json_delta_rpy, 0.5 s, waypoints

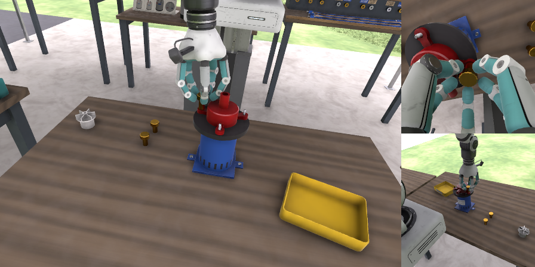R 524 32 192, 3 10 -99, -96 -29 -6, 32, tips 0 -24 147, 23 -7 147, 14 19 147, -14 19 147, -23 -8 147. Base. Camera 1047 107 475, -79 -11 -60, -19 98 7

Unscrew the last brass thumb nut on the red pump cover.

{"arm": {"position": {"x": 0.3, "y": -0.5, "z": -0.3}, "rotation": {"roll": 0.0, "pitch": -0.4, "yaw": 1.6}, "grip": 0.13, "thumb": {"thumb_x": 0.0, "thumb_y": 5.7, "thumb_z": 0.0}, "index": {"index_x": -4.0, "index_y": 1.0, "index_z": 0.0}, "middle": {"middle_x": -3.4, "middle_y": -5.0, "middle_z": 0.1}, "ring": {"ring_x": 3.0, "ring_y": -3.5, "ring_z": 0.0}, "little": {"little_x": 5.5, "little_y": 2.4, "little_z": 0.0}}, "base": {"forward": 0.0, "left": -0.1, "turn_left": 0.0}}
